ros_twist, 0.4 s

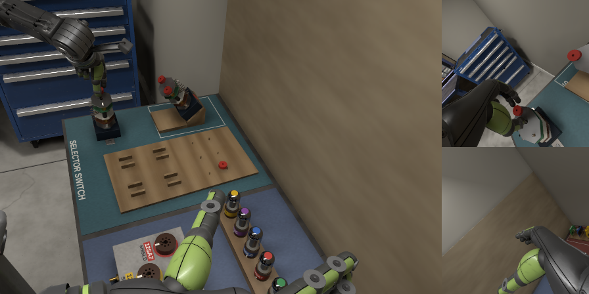R 448 -292 436, 82 55 -14, 56 -82 6, 96, tips 15 -12 123, 21 106 124, 4 106 125, -13 107 122, -28 104 102. L 364 411 125, 0 1 -100, -21 -98 -1, 27, tips 14 -26 124, 24 -68 125, 7 -68 125, -10 -40 66, -22 -39 59. Base. Camera 328 -418 684, 32 65 -69, 92 -37 9

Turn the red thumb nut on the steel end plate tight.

right_twist: {linear: {x: -0.001, y: 0.000, z: 0.000}, angular: {x: 0.00, y: 0.00, z: 0.00}}
right_gripper: {position: 0.096}
right_thumb: {thumb_x: 0.000, thumb_y: 0.000, thumb_z: 0.000}
right_index: {index_x: 0.000, index_y: 0.000, index_z: 0.000}
right_middle: {middle_x: 0.000, middle_y: 0.000, middle_z: 0.000}
right_ring: {ring_x: 0.000, ring_y: 0.000, ring_z: 0.000}
right_little: {little_x: 0.000, little_y: 0.000, little_z: 0.000}
left_twist: {linear: {x: -0.001, y: 0.000, z: 0.000}, angular: {x: 0.00, y: 0.00, z: 0.00}}
left_gripper: {position: 0.018}
left_thumb: {thumb_x: 0.002, thumb_y: -0.011, thumb_z: 0.000}
left_index: {index_x: 0.000, index_y: 0.008, index_z: 0.000}
left_middle: {middle_x: 0.000, middle_y: 0.013, middle_z: 0.000}
left_ring: {ring_x: 0.000, ring_y: 0.000, ring_z: 0.000}
left_little: {little_x: 0.000, little_y: 0.000, little_z: 0.000}
cmd_vel: {linear: {x: 0.000, y: 0.000}, angular: {z: 0.000}}
